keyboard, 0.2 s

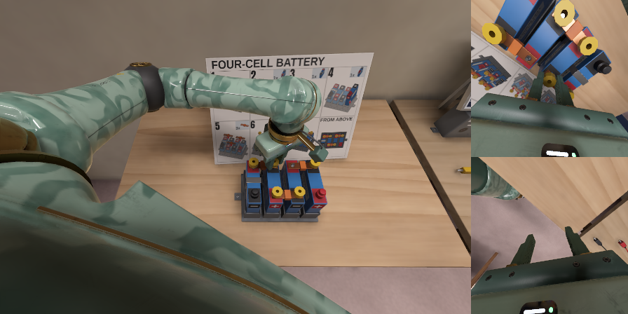R 474 421 57, 1 100 1, 58 -1 82, 60. L 101 463 272, 0 100 0, -86 0 -51, 23. Base. Camera 607, 0 85 53, 100 0 0

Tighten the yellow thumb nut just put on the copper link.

L> e24 x23
